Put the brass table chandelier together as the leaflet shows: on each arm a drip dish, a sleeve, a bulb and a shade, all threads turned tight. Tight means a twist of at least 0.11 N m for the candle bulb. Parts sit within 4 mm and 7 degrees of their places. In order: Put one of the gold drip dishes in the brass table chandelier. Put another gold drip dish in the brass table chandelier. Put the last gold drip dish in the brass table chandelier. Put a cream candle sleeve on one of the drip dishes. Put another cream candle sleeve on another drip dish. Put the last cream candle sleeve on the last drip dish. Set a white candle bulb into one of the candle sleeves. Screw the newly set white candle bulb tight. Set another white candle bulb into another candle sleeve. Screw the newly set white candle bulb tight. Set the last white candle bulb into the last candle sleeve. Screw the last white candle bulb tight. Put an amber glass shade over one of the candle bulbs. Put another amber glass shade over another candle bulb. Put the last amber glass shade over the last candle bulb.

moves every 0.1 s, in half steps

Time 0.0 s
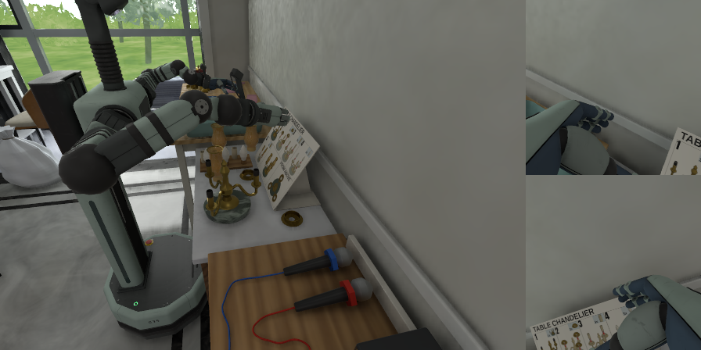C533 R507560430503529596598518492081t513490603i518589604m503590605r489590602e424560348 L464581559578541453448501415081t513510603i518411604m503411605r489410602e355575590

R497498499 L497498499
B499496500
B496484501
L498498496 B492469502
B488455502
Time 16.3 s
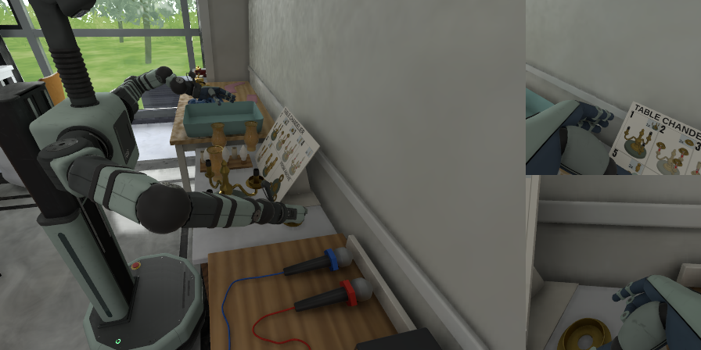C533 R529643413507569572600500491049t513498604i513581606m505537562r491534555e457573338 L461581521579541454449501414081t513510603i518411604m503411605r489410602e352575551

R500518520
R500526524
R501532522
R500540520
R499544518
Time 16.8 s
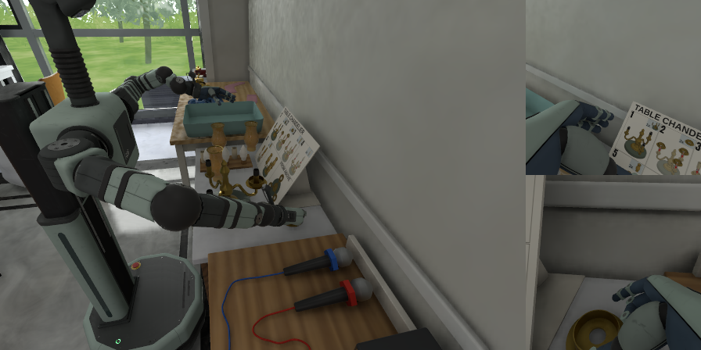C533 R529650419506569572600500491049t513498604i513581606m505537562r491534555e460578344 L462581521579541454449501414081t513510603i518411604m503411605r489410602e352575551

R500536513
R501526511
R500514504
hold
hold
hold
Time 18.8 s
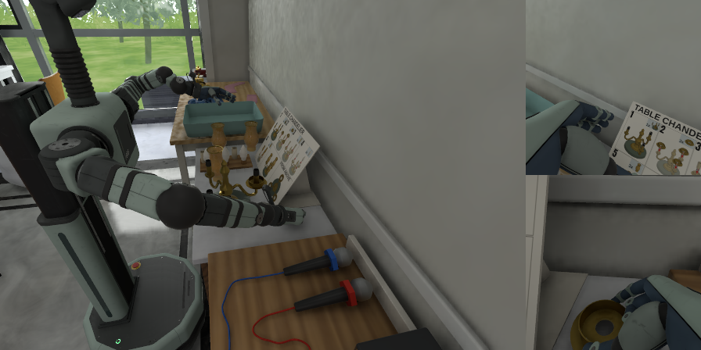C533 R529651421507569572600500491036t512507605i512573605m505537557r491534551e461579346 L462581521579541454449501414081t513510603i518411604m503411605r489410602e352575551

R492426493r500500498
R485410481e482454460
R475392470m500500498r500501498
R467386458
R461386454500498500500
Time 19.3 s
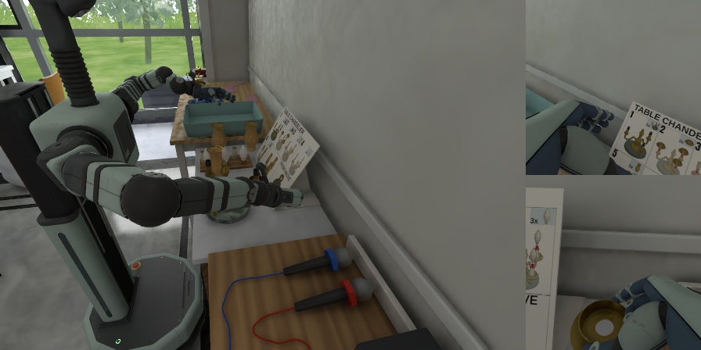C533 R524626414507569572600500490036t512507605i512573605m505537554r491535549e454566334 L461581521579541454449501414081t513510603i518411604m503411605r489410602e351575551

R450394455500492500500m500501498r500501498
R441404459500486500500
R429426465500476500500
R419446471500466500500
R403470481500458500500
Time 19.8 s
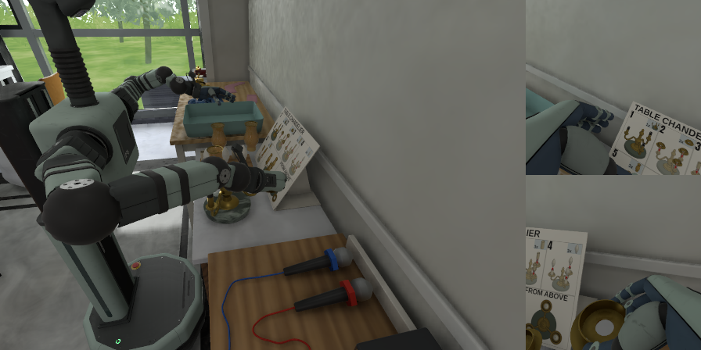C533 R506606405493569572600500510036t512507605i512573605m505538553r491536547e439559319 L461581521579541454449501414081t513510603i518411604m503411605r489410602e351575551

R393488492500452500500
R385502513498446501500
R387510532500446500500
R400516546500452500500
R416520552500460500500e521502512
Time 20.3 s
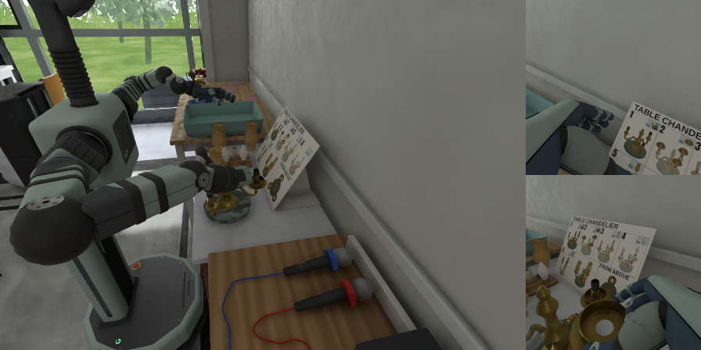C533 R478608412464569562586500551036t512507605i512573605m505538553r491536547e432562313 L461581520579541454449501414081t513510603i518411604m503411605r489410602e352575551

R439516545500472500500
R459512534500484500500
R480504518500492500500
R492500506
hold
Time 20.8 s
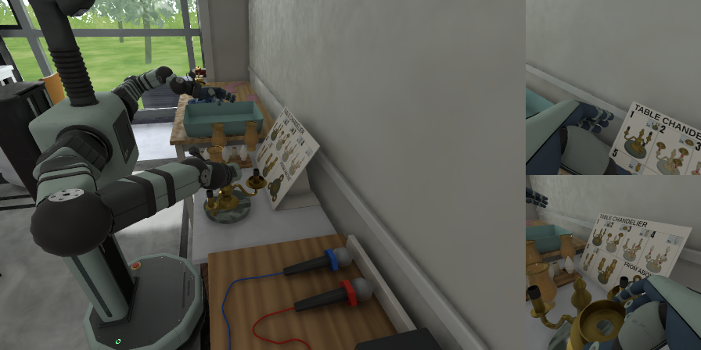C533 R471610418457570557580500560036t512507605i512573605m505538553r491536547e436561316 L461581521579541454449501414081t513510603i518411604m503411605r489410602e351575551

hold
R484500490
R471504480501500502500
R461506474
R459508473
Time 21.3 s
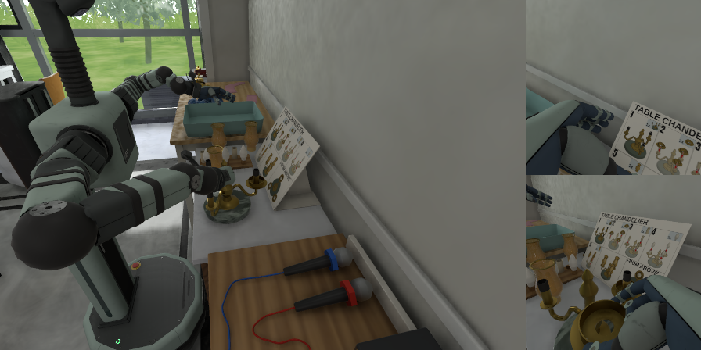C533 R465611414456569558580500560036t512507605i512573605m505538553r491536547e431564312 L461581521579541454449501414081t513510603i518411604m503411605r489410602e351575551

R465512476
R475516483499500503500
R487518491
R495518498
R498518501
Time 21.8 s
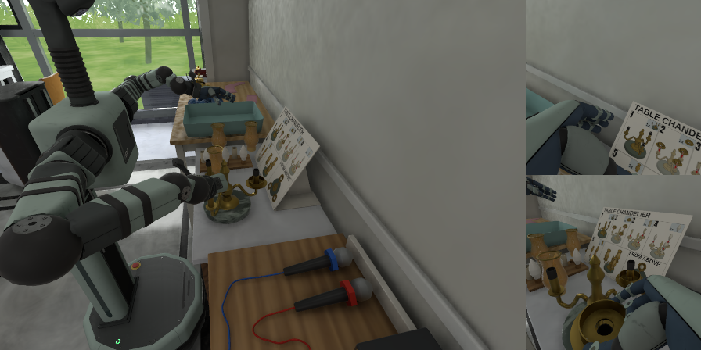C533 R461615411455568558580502560036t512507605i512573605m505538553r491536547e426567309 L462581521579541454449501414081t513510603i518411604m503411605r489410602e351575551

R500514500
R499508498
hold
hold
hold
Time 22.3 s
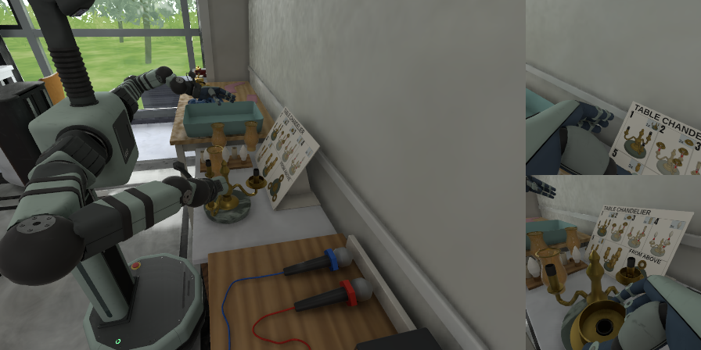C533 R461617411455569558580502560036t512506605i512572605m505538553r491536547e427568309 L462581520579541454449501414081t513510603i518411604m503411605r489410602e352575551

R498520501
R498542501
R500556500
R500554500
R498542501
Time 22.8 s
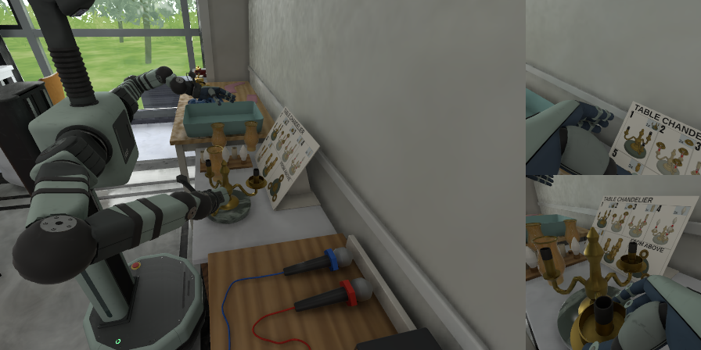C533 R461629411455569557580502560036t512506605i512572605m505538553r491536547e430569311 L462581520579541454449501414081t513510603i518411604m503411605r489410602e352575551

R498528501
R500514500
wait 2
R498500501
hold
Lr500501500
Li501500500m501500500r500517501
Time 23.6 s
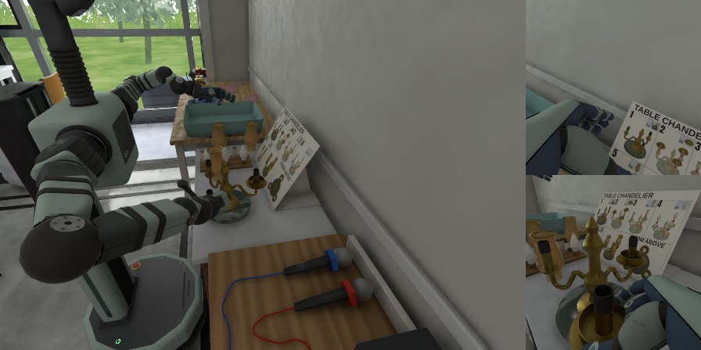C533 R461632411455569557580502560036t513506605i513572605m505538553r491536547e431570312 L461581520579541454449501414081t513510603i518411604m503411605r489411602e352575551

Li502500500r501544490
Lm502500500r502554465
Lr502539456
hold
hold
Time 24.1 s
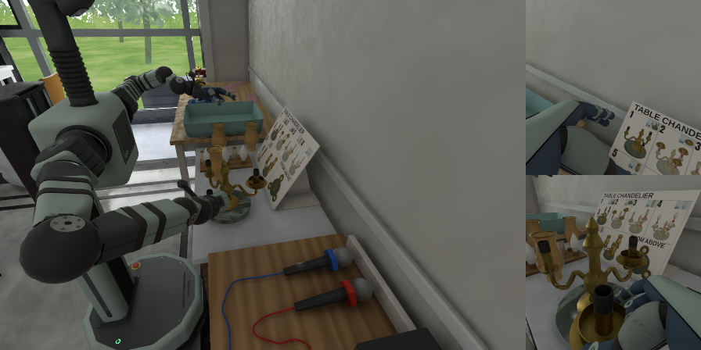C533 R461632411456569557580502560036t513506605i513572605m505538553r491536547e431570312 L461581520579541454449501414081t513510603i520411604m505411605r492467560e352575551

Lr500501494
Lr500499496
Lr500499497
Rt499516499
hold
Rt499513499i501489499 L498500501t500499500i500504501m500501500
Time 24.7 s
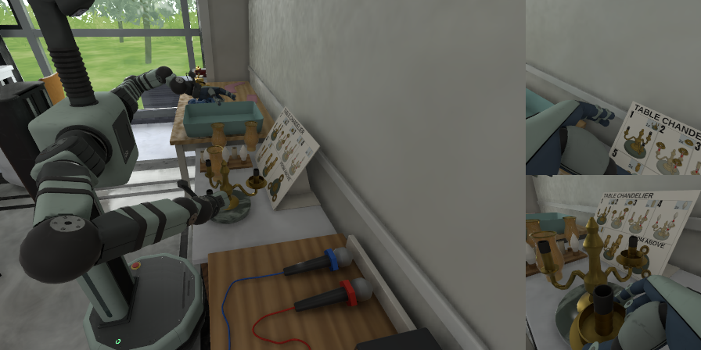C533 R461632411456569557580502560036t512506605i513572605m505538553r491536547e431570312 L461581520579541454449501414081t513511603i520411604m505411605r492466556e352575551

Rt500506500i500495500 L503514512501492502500t500496501i500505501m500504500
Rt501500500i500501500 L513532527501482502500t500496501m500505500
Rt501500500 L522550543502468504500t500495501m500501500
Rt500499500i500501500 L528566555502454508500t500490502i500504501m500502501r500500499
R502490495i500501500 L527566554500450509500t500498500i500501500m500502500r500501500
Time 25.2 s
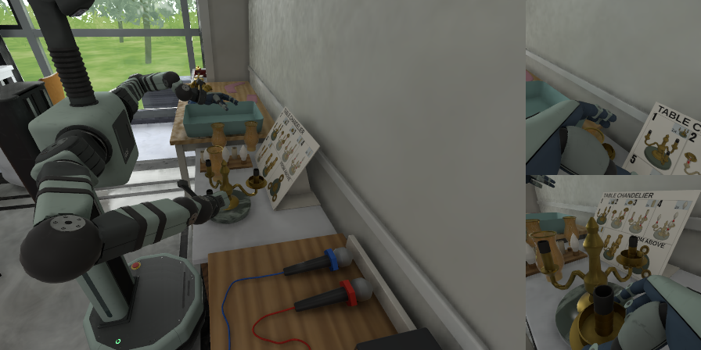C533 R461632411456569557580502560039t513504604i513573605m505538553r491536547e431570312 L465589528584543468464501407078t513506604i520416605m505414605r492466556e359572552

R508476488t500498500i500502500 L524558548502452508500
R510466482t500495500i500506500m500499502r500499502 L523552540501454506500i500498499
R509468481502502499500t500495500m500499505r500499504 L522544525500464504500e644428469
R510474480t500497500m500498506r500499504 L517530518500474504500t500501500i500499500r500499500e612404455
R509476481500504500500m500499506r500499505 L508516527502476504500e583406451
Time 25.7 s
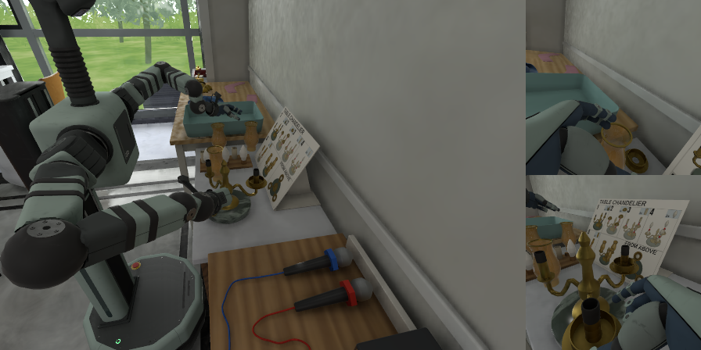C533 R464625407456568558580501559047t512498604i512579605m505537557r491535550e427570309 L472605539587549502502499400076t513505604i520416605m505417605r492467556e390556548

R509476481500506500500m500500505r500499505 L504514527502478504500e570432450
R508476483 L506520523499480503500e564454453
R510476482500504500500m500501502 L509522520499480503500e561472456
R511476482500506500500r500500501 L509522520499480503500e558482458
R518470467501512502500m500500501 L511530524500476504500e562490454
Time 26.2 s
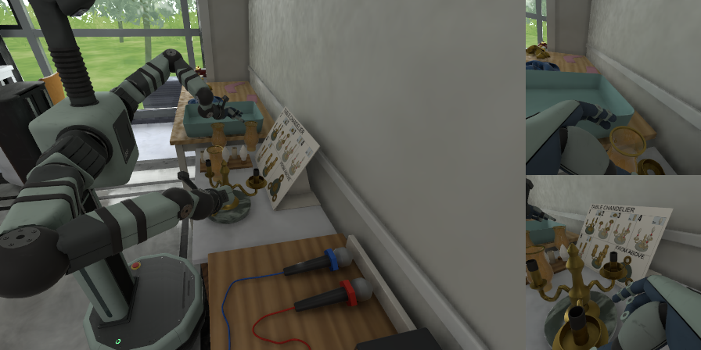C533 R466620403458568560583501556047t512499604i512579605m505537562r491534555e421571307 L474609546585551516519500402076t513505604i520416605m505417605r492466556e406545536

R532458437503524501500 L518542534498470505500e572500445
R545450411505538502500 L522546538498468505500e570510446
R552448397507546501500 L518538534497476503500e552512456
R552448392507550501500 L510526522499486503500e534508469
R552446392507554501500
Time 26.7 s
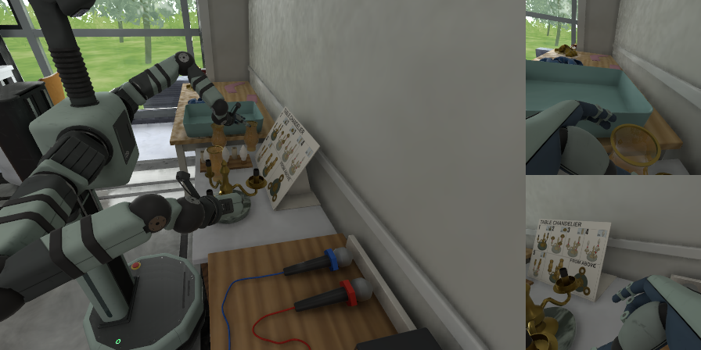C533 R479607381481564574597500525047t512499604i512579605m505537562r491534555e405582302 L479620555576554535541500409076t513505604i520416605m505417605r492466556e420546525

R553444394509554500500 L497502503500498500500
R553446396509552500500
R552448399508548498500
R548452408505542497500
R539458423504532498500
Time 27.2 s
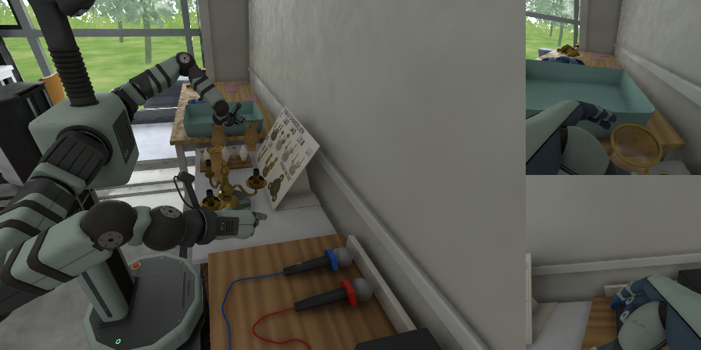C533 R494593354516558580598500481047t512499604i512579605m505537562r491534555e399586302 L479620555576554536542500409076t513505604i520416605m505417605r492466556e421546524

R530468445502520499500
R519478465502512499500
R507488486
R499496498
hold
hold
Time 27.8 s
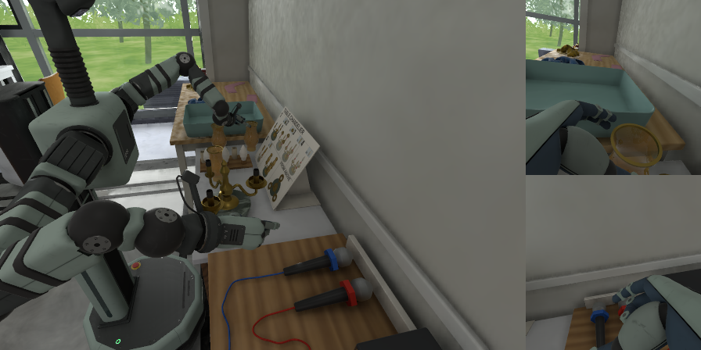C533 R499589345524557579596500471047t512499604i512579605m505537562r491534555e401585302 L479620555576554536542500409076t513505604i520416605m505417605r492466556e421546525

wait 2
L497498503
R497498503
hold
R496498502
hold
L496502502
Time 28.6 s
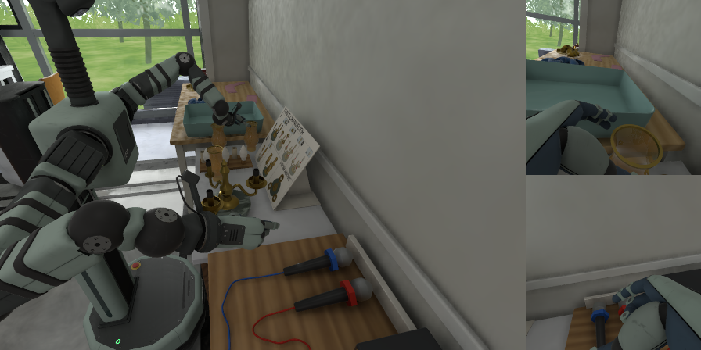C533 R499589346524557579596500471047t512499604i512579605m505537562r491534555e401585302 L479620555576554536542500409076t513505604i520416605m505417605r492466556e420546525

L495514503e508504494
L492530506e517504484
L493538510e521510479
L497540512e522516481
L511534515e520520486
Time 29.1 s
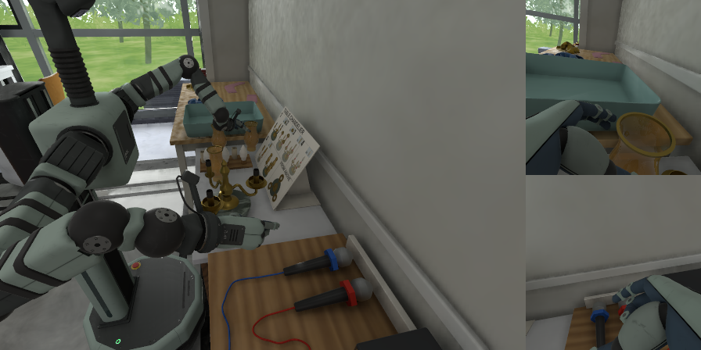C533 R499589345524557579596500471047t512499604i512579605m505536562r491534555e401585302 L478628558576554536542500409076t513505604i520416605m505417605r492466556e424548521

L525528517
L529522515
L520516510
L510508507
R496498502
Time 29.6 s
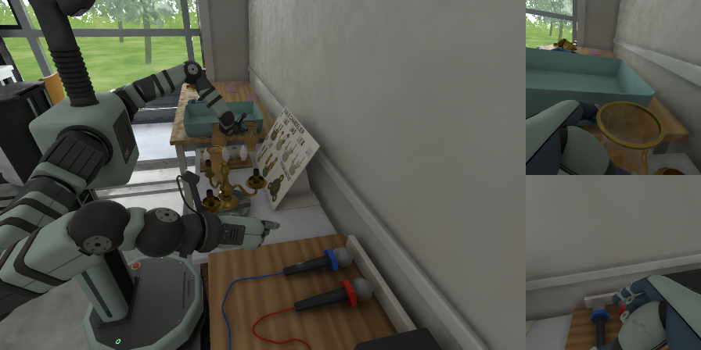C533 R499589346524557579596500471047t512499604i512579605m505537562r491534555e401585302 L484632560576554536542500409076t513505604i520416605m505417605r492466556e427553520

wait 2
Lt500498500i500501500m500501500
L498500501t500495500i500505500m500505500
Lt500491500i500508500m500508500
Lt500490500i500510500m500511500
Lt500489500i500511500m500511500
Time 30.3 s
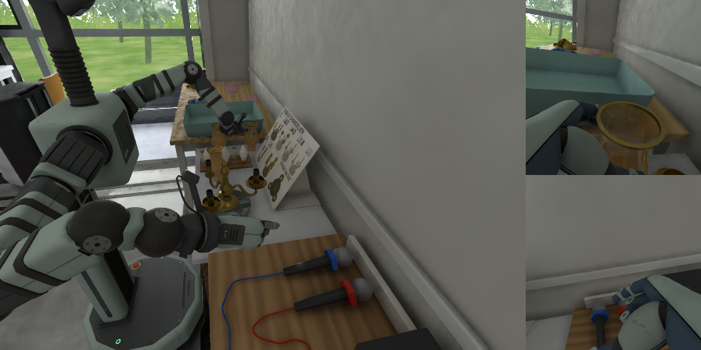C533 R499589346524557579596500471047t512499604i512579605m505537562r491534555e401585302 L484633560576554536542500409061t513497605i520424605m505424605r492466556e427553520

Lt500493500i500506500
Lt500496500i500499500m500501500r500500499
Lt500491500i500499500m500502499r500500497
Lt500488500i500502500m500504499
Lt500489500
Lt500489499i500506500m500508499r500500498
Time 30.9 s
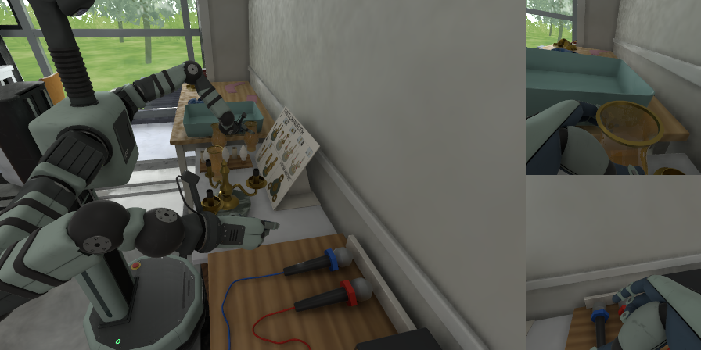C533 R499589345524557579596500471047t512499604i512579605m505537562r491534555e401585302 L484632560576554536542500409053t513493605i520428605m505426605r492466553e427553520

L498496501r500500498
L498478501r500500498
L498456501r500500498
L496442502
L496440502i500504500r500500498
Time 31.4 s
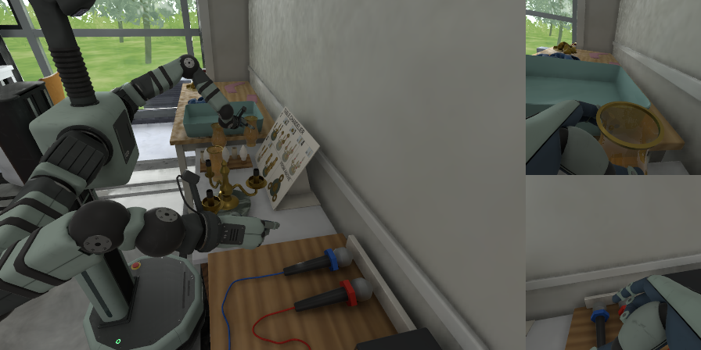C533 R499589346524557579596500471047t512499604i512579605m505537562r491534555e401585302 L484625560576554536542500409053t512493604i520429606m506427605r492466550e425548520

L498438501500502500500
L503432497500508500500
L514418483500522500500r500499498
L530406469500534500500
L540404453500546500500
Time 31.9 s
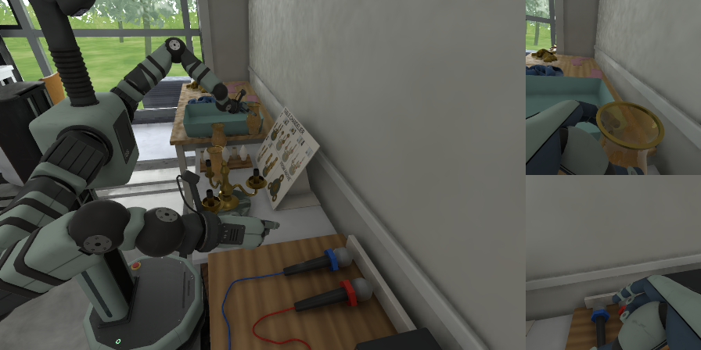C533 R499589346524557579596500471047t512499604i512579605m505537562r491534555e401585302 L489604555581555521525500403053t512493604i520429606m506427605r492465547e414533522

L545412440500554500500
L540428424500558500500
L531444409499560498500t502488500r500499500
L518464395499564498500
L505484392500566500500
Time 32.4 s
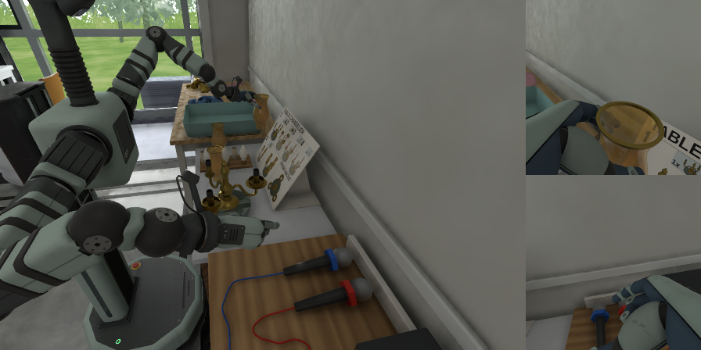C533 R499589346524557579596500471047t512499604i512579605m505537562r491534555e401585302 L498589531580555477472500404053t513493605i520429606m506427605r492464547e397524527

L494506397500562500500
L487524409499558498500
L479548417498558501500
L471570423498560501500
L461588430500562500500
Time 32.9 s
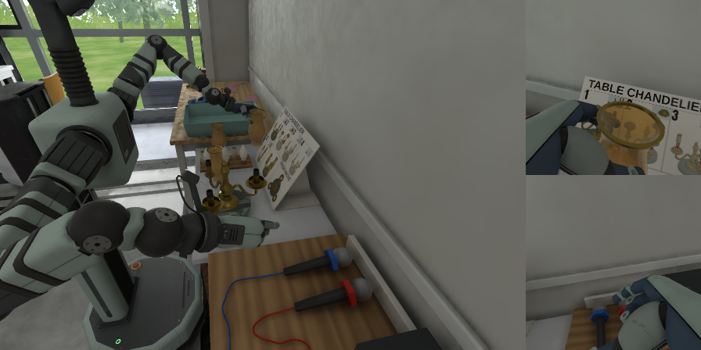C533 R499589346524557579596500471047t512499604i512579605m505537562r491534555e401585302 L494598508560555442431500428053t513493605i520429606m506427605r492464547e392533537

L458600438499560498500
L459600449497554499500
L461596458498544501500
L469574470500532500500
L475554479500520500500
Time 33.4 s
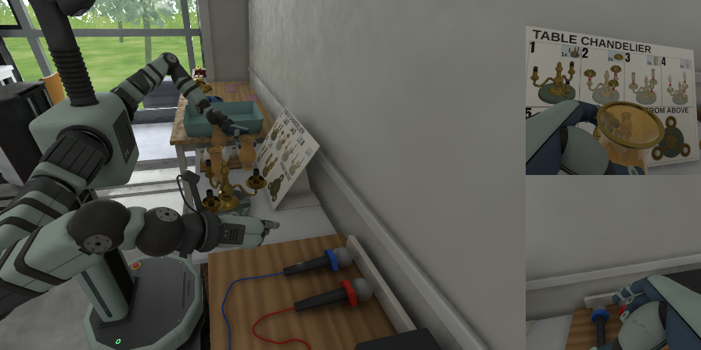C533 R499589346524557579596500471047t512499604i512579605m505537562r491534555e401585302 L484621495531555422407500463053t513493605i520429606m506427605r492464547e398549542

L486526489498510501500
hold
hold
L496500502
hold
hold
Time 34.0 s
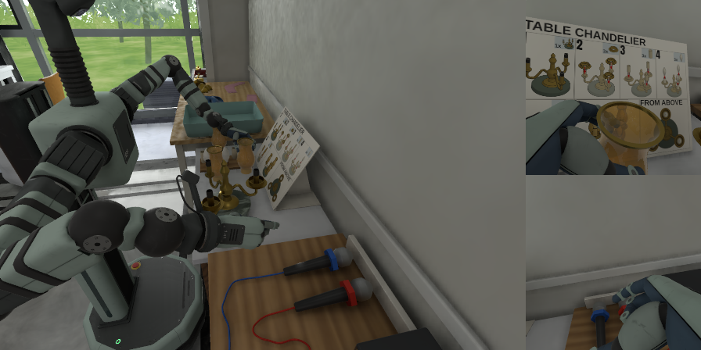C533 R499589346524557579596500471047t512499604i512579605m505537562r491534555e401585302 L482625494527554420405500467053t513493605i520429606m506427605r492464547e400552543

L496512500
L495526498
L497532497
L497528499
L498520501497500499500
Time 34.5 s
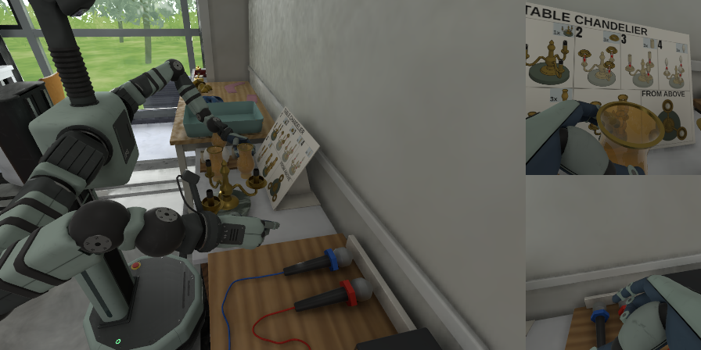C533 R499589346524557579596500471047t512499604i512579605m505537562r491534555e401585302 L481631493527554420405499467053t513493605i520429606m506427605r492464547e402556543

L496512502
L496504502
L498500501
L498500501
hold
Lt501491500i500503500m499506500
Lt500497500i500501500m500502500
Lt500501500i500499500m500499500
hold
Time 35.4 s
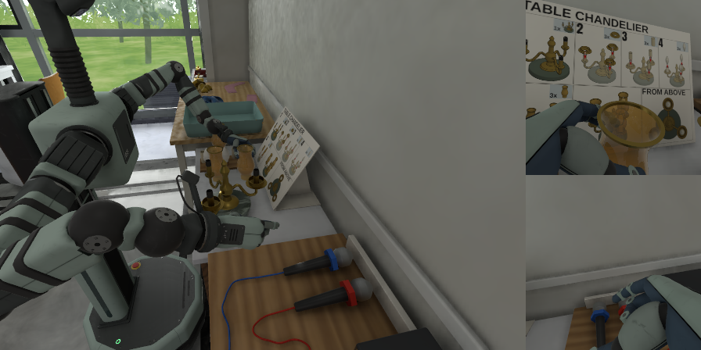C533 R499589346524557579596500471047t512499604i512579605m505537562r491534555e401585302 L481633493527553420405500468055t514494605i520428606m506425605r492464547e403557543

L497498503t500501500i500499500m500499500
L492486517t500501500i500499500m500499500e480496509
L486474533t500503500i500497500m500497500
L482464543t499507500i500493500m500494500r500501502
L484462551502498499500t499501500i500498500m499500500r500502505
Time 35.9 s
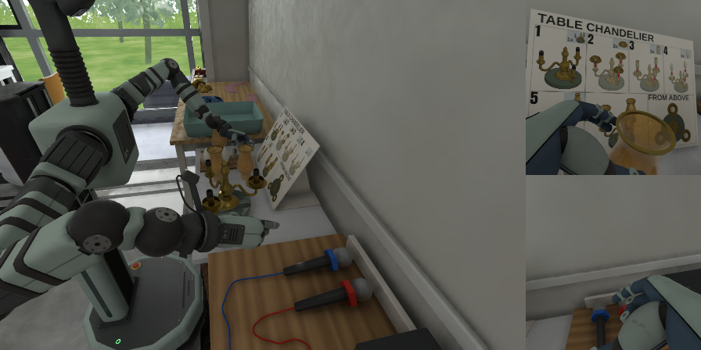C533 R499589346524557579596500471047t512499604i512579605m505537562r491534555e401585302 L479628499527553420405500467062t513497605i520424606m506422605r492464547e397555545

L492464563503490501500m500502500r500502506
L503468573503480503500r500501505
L519478588505468502500r500500504
L533490599508458503500
L543498608509450505500
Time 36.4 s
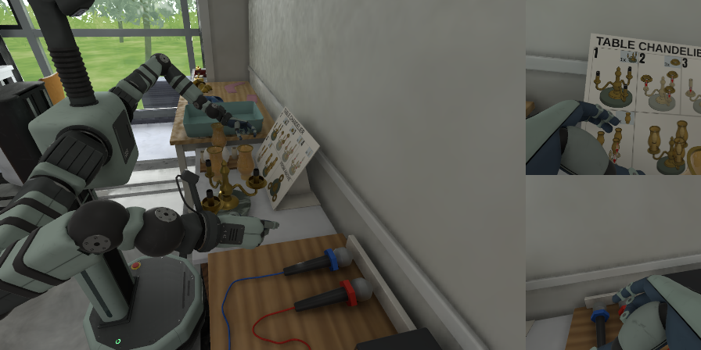C533 R499589346524557579596500471047t512499604i512579605m505537562r491534555e401585302 L484622523546558432417500444060t513497605i520424606m506424605r492466555e388551547

L547498612510444507500
L547504611508442507500
L547512606508442507500
L545534603508442507500
L542552595506446508500
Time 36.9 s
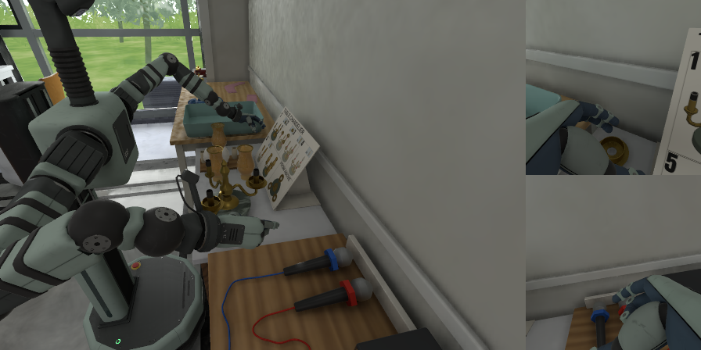C533 R499589346524557579596500471047t512499604i512579605m505537562r491534555e401585302 L497627552568565466455500411060t513497605i520424606m506424605r492466555e398549543

L535568581504452509500
L530572565503460507500
L521562545503472505500
L512546530502482504500
L504524514
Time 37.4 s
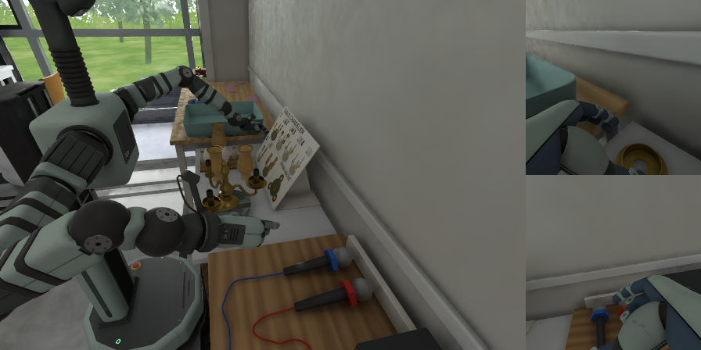C533 R499589346524557579596500471047t512499604i512579605m505537562r491534555e401585302 L503642566570570486480500402060t513497605i520424606m506424605r492466555e414561537

L499508503500496500500
hold
hold
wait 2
Lt500501500i500499500m499501500
Lt500504500i498496500m499511497
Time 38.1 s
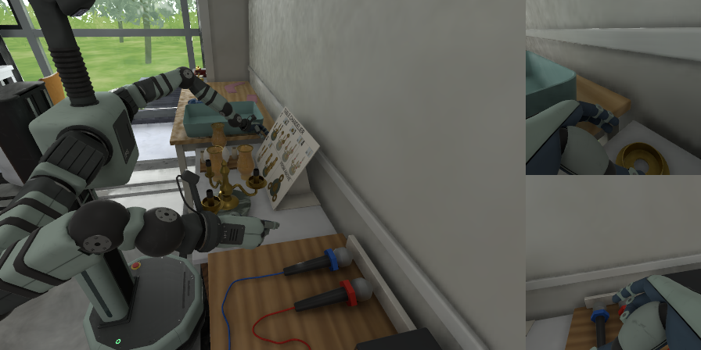C533 R499589346524557579596500471047t512499604i512579605m505537562r491534555e401585302 L504642566571570487481500402060t513497605i520424606m505425605r492466555e415562536

Lt500508500i496491500m498529485
Lt500512499i494489499m499535469
Lt500510498i494491498m501527461
hold
hold
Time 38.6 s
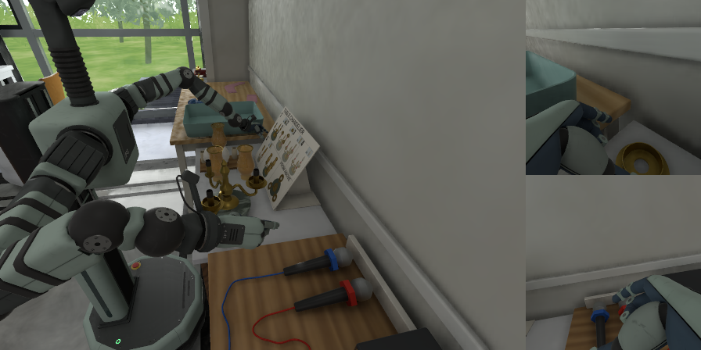C533 R499589346524557579596500471047t512499604i512579605m505537562r491534555e401585302 L504642566571570487481500402060t513509603i513411604m505463565r492466555e415562536

hold
Lt500501500
L504504500t500493501i500503501
L516512501i500505501
L522524499i500504501
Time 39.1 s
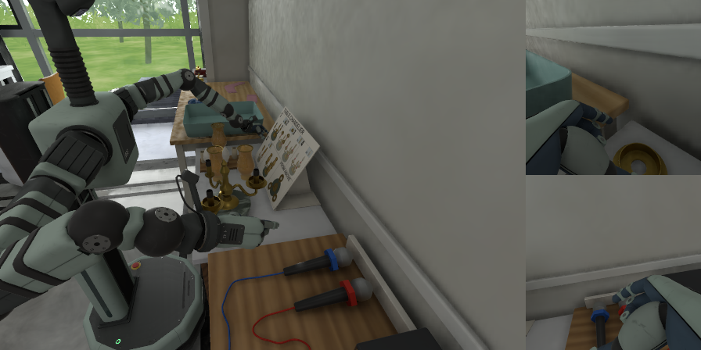C533 R499589346524557579596500471047t512499604i512579605m505537562r491534555e401585302 L506644566571570487481500402053t513504604i513415605m505463563r492466555e416563535

L522532499i500504501
L521540497t500497501i500504501
L520544495t500499500i500503500
L514540496i500502500
L510530498t500501500
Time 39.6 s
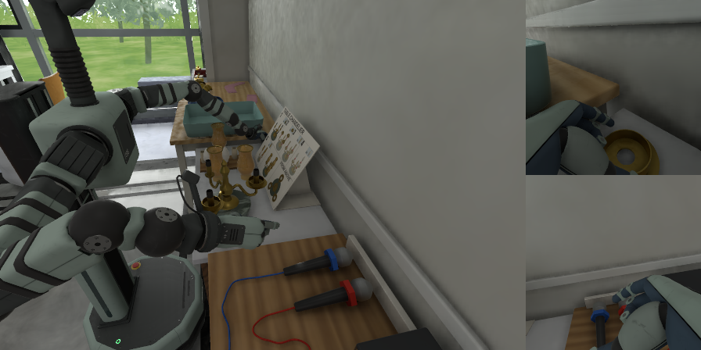C533 R499589346524557579596500471047t512499604i512579605m505537562r491534555e401585302 L511655565570570487481500402048t513502604i513419605m505463563r492466555e422574530

L506518499
hold
L498500501
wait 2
Lt500497500i500503500
Lt500494500i500507500
L498498501t500491500i500510500
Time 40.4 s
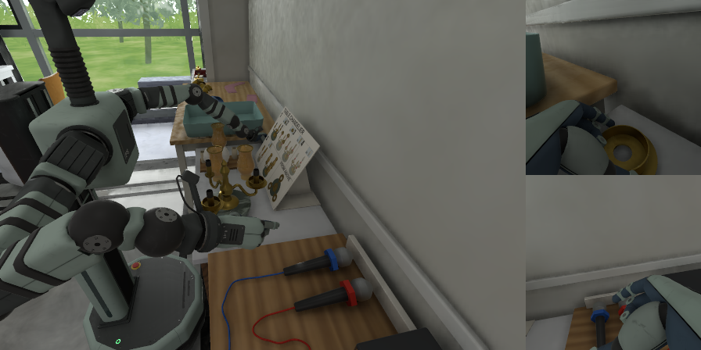C533 R499589346524557579596500471047t512499604i512579605m505537562r491534555e401585302 L512656565571570487481500402045t513500605i513422605m505463563r492466555e423577529

Lt500490500i500510500
Lt500499500i500502500
Lt500495500i500505500m500500498r500500499
Lt501489500i501511500m500500497r500500497
Lt501487500i501513500
Lt501485499i501515499m500500497
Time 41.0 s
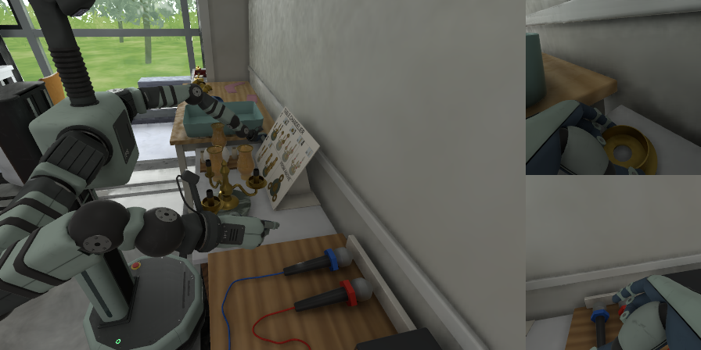C533 R499589346524557579596500471047t512499604i512579605m505537562r491534555e401585302 L512656565571570487481500402037t513495605i513428606m505463560r492466553e423577529

L498496501m500500497r500500498
L497478499r500500498
L497456499m500500497r500500498
L498436501
L496426502m500500498r500500498
